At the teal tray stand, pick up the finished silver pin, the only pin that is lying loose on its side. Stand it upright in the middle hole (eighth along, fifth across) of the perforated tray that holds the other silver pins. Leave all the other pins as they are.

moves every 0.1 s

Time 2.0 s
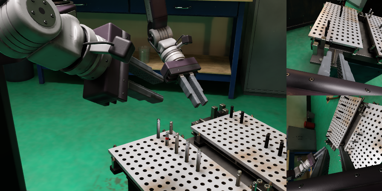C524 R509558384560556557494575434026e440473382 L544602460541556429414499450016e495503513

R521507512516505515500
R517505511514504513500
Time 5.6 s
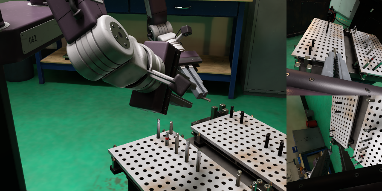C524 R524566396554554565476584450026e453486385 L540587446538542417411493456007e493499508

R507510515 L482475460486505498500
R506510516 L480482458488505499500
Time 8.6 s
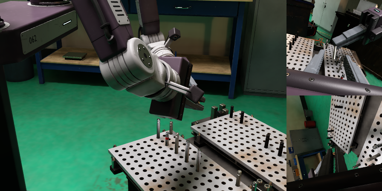C524 R532576409555555562480581445007e461490391 L526578423527524407405489470050e489502494

R495492476484497491500 L489497521512507498500
R493493474482497490500 L487497523513508498500
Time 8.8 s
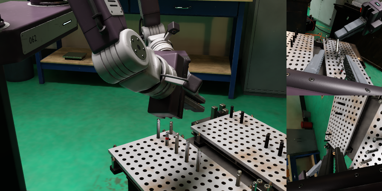C524 R531575404558559557487575435007e459487391 L524578427522533408404493474050e489497497

R490495474482496489500 L485497522513509498500
R488497474482496489500 L485498520513509498500
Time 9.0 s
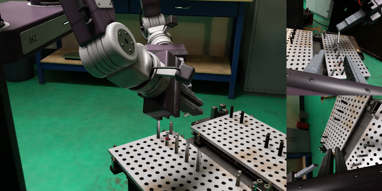C524 R529574398561561550495567426007e457484390 L521577432517541410402497480050e489491500

R488500476482496489500 L487498516512507498500
R488503478481496489500 L490498512508505499500
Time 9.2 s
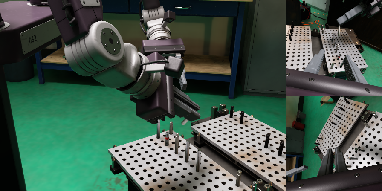C524 R526575393565562544502556417007e454481389 L519577435514547413401500484050e487486501

R489506482481496490500 L494499507505504500500
R490509486482496490500
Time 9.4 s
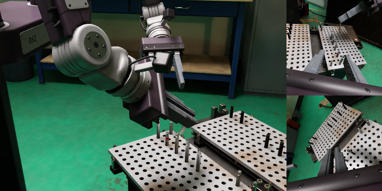C524 R524576389568563537509544411007e452480388 L518577436512550414401500486050e487484502

R491512490482496489500 L499500502
R492516493482497489500
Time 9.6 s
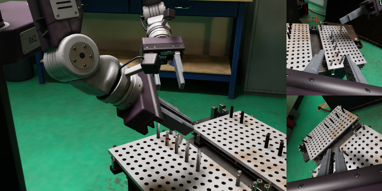C524 R522579387573561531514531406007e452480386 L518577436512550414401500487050e487484502

R494521496485497491500
R496526498491498495500
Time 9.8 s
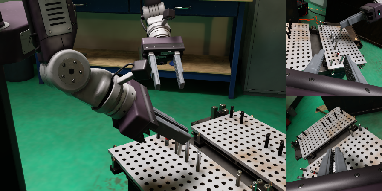C524 R521584386575560527518521404007e452483385 L518577436512550414401500487050e487484502

R497525499496499498500
R498519500
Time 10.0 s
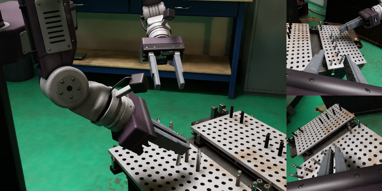C524 R521590385576560526518519404007e453488384 L518577436512550414401500487050e487484502

R499511500
hold
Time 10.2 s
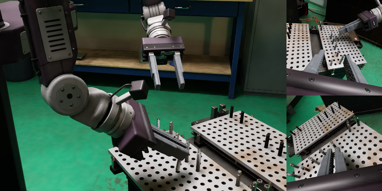C524 R521592385576560526518519404007e454491383 L518577436511550414401500487050e487484502

hold
hold
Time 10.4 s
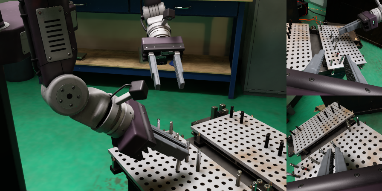C524 R521592385576560526518519403007e454491383 L518577436512550414401500487050e487484502

hold
R499501501500500499500
R499502501
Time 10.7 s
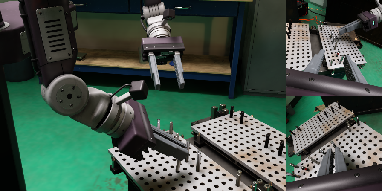C524 R521592385576559526518519404007e454491383 L518577436511550414401500487050e487484502

R500501501
R500501501498501499500
